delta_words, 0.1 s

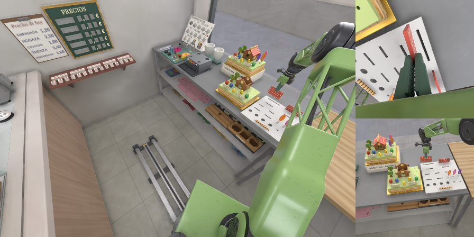R 756 665 786, -4 100 -2, 89 4 45, 4. Camera 760, 0 79 62, 100 0 0

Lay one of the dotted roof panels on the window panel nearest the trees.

R left 21 up 19 away 11 tipnear 1 cw 9 tipleft 2 close 3
